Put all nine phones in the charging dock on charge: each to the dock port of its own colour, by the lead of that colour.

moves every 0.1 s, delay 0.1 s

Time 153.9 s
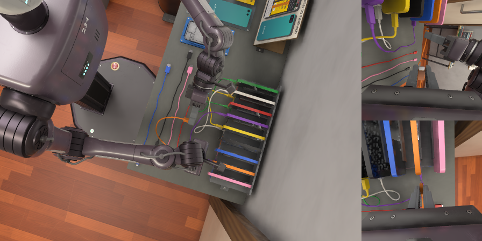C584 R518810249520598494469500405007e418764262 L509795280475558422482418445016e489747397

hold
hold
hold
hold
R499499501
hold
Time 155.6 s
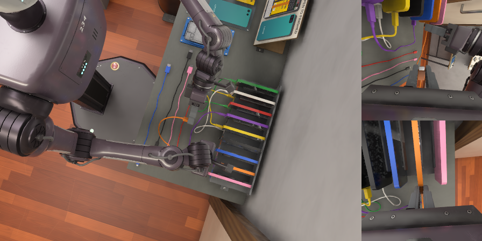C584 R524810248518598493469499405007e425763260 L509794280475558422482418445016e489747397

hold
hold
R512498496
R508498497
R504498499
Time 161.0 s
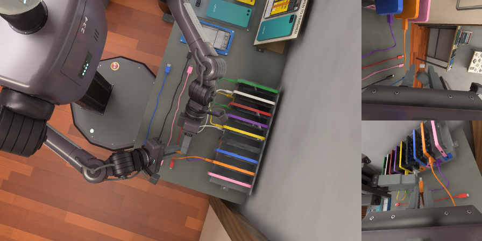C584 R499796257577561520475558422008e381755284 L504793258476558422483418445028e491750381

R506502506494496504500 L510500537504480500500
R512505510489493508500 L510506538505475500500
R518508513484490512500 L511509537505472499500
R523508514482491512500 L510510536505472499500e471498533
R525507515482494509500e512509458 L510509535505474500500
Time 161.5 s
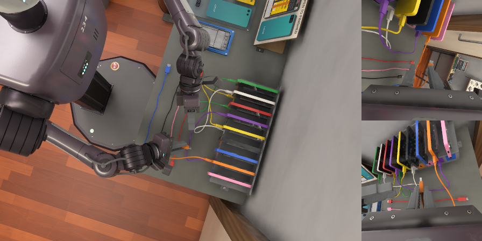C584 R505799261567572517478541412008e386758280 L510793278507564423507423436028e478751402

R523505515483498505500e511507439 L508508532505477500500
R519506512485503500500e516503436 L506507527504480500500
R517506509487506496500 L505507524504483500500
R516508507488507495500 L505506526504483501500
R515517506489506496500 L506509536505479504500
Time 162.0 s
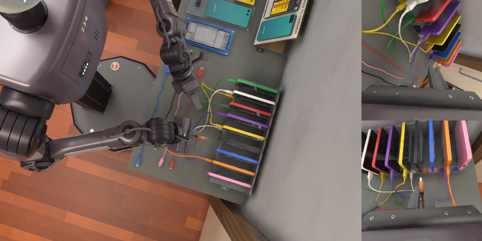C584 R517802268561579494476511404008e396761252 L515798295536570439534429438028e467749414

R514527505491505496500 L508512546506476507500
R509535503495503497500 L508514552507474509500e487493512
R505539501 L506514554507474511500e486495509
R504535499 L505515551507475512500e480501502
R505526498 L505518547508477513500e473511489
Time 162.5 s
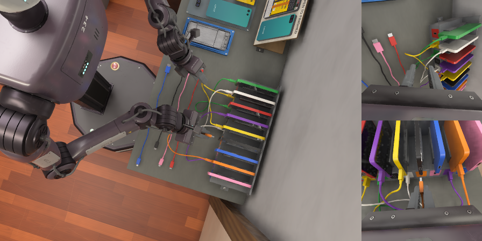C584 R524819270564574479469499405008e408762249 L520804320546582467568443454028e458746420

R505515497 L505525535508483516500e469526467
R505507498 L503531523508489518500e469535445
R503502498 L499528511507495516500e477529442
L497520501504499512500e490518456
L498510498502500506500e499509477
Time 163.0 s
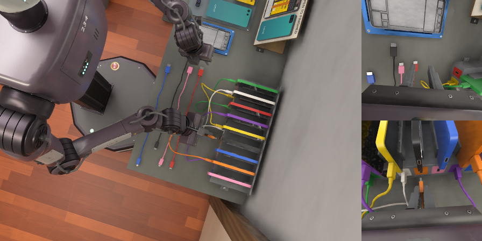C584 R527827269564574480470500405008e411762252 L522818338526596491591472470028e443758402

hold
hold
hold
hold
R501499499
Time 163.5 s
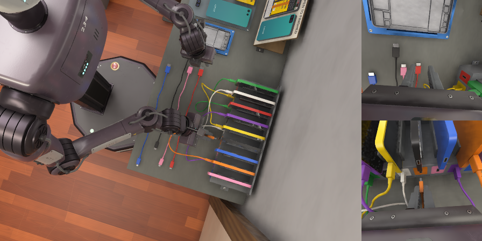C584 R527827269564574480470500405008e411762252 L522821338521597493593478470028e442760396

R504499498
R507499497
R509499497
R511499497
R511498497
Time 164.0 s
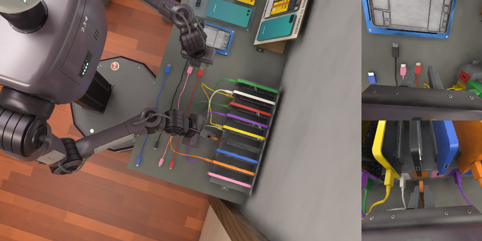C584 R530827268564574480470500405008e414763252 L522821337521597493593478470028e442760396

R512499496
R517499494
R520499493
R518499494
hold
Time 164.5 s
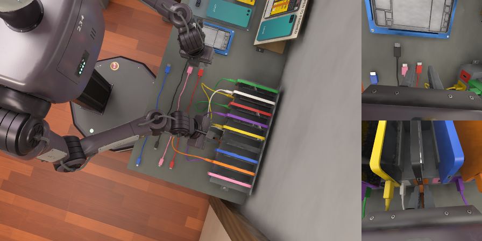C584 R534827267563575480470500405008e418763253 L521821338522597493593477470028e442760396

hold
hold
R514498495
R509498497
R503498499
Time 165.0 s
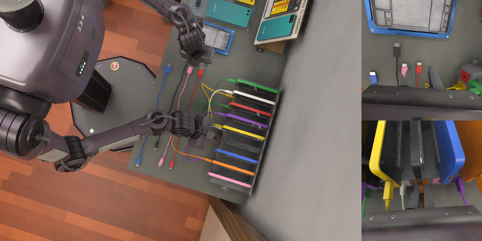C584 R534827267562576480470500405008e418763253 L521821338522597493593477470028e442760396

R499498500
R497498501
R497498501
R497498501
hold
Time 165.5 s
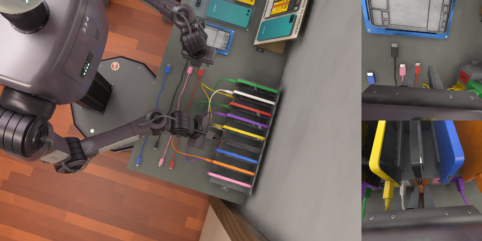C584 R534827267563575480470500405008e416763253 L522821337521598493593478470028e442760396

hold
R496498501500500499510
R496498501500500499509
hold
hold
hold
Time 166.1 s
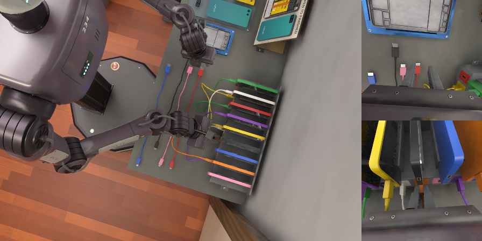C584 R534827267564574480469500405010e416763253 L522821337521598493593478470028e442760396

hold
L500500500
R497496501 L501504500502500504500
R492489502 L500508500503500509500
R483480504e489498491 L498512497504500512500
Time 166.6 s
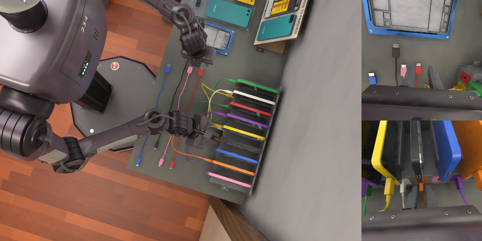C584 R532826267564574480469500405017e415763253 L522822338519598494593480470028e442761393

R475472506500501500500e484497487 L496516493504501514500
R469467506500502499500 L496517492503501510500
R466468502500504498504 L497516494502500504500
R466476491501511496500 L498512498
R467486480503517493500 L499508500500500500472
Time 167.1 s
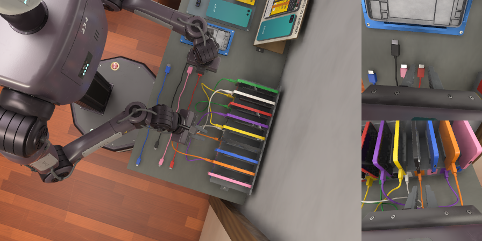C584 R519811270564573478467501406017e405761246 L521831335500600500595500469028e447764379

R469493472505522491500
R472498470508525492500
R478501476511525494500
R483502483513524496500
R486501487515523497500e496502513
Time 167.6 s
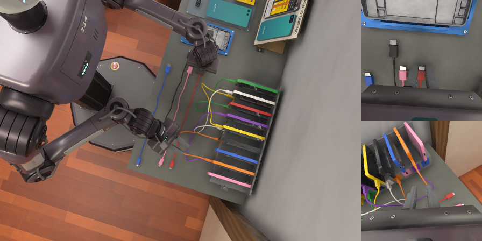C584 R503808257561569461433519428021e393759248 L521833335500600500595500469016e449763380

R487501488516523497500
R487502489516523498500
R487501490516523498500
R487501490516523497500
R487501490515523497500
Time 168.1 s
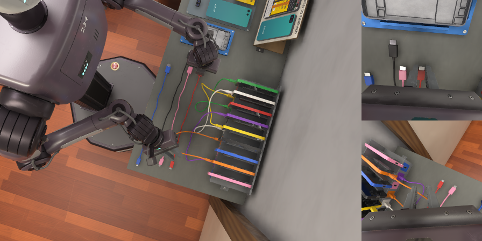C584 R496809250547579460412539473021e390760256 L521833335500600500595500469016e448764380

R488503491515522499500
R489507491515520501500e503502514
R491517493512516507500e514504509
R494525496510510512500e526507505
R498524499507504512500e527507499
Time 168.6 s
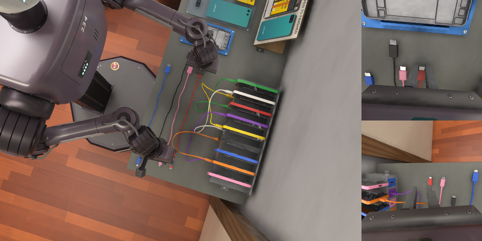C584 R490813245530589467410538520021e391761264 L521833335500600500595500469016e449763380

R499519500504501510500e522505495
R499510500502500506500e514502496
hold
hold
hold
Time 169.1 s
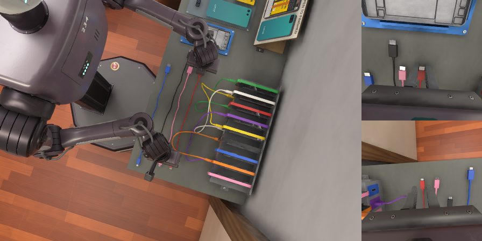C584 R490822245515595474406522526021e400763263 L521833335500600500595500469016e448764380

hold
hold
hold
L499496500499500499500
L499491500498500497500
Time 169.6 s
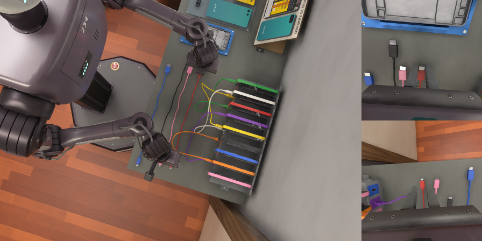C584 R490821245515595473406522526021e400763263 L521833335500600500595500469016e448764380

L500488498496501492500
L501488497493502486500
L501490496489503480500
L500492494486503477500
L499493493485504476500
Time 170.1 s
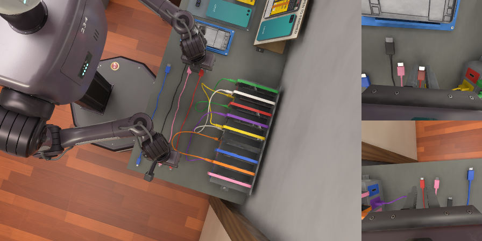C584 R489821245515595474406522526021e400763263 L522827333524596486590472467016e445760397

L500492493485504476500
L500490494486503475500
L500489494486503475500
L499488494487504474500
L498487494488504474500e489497501
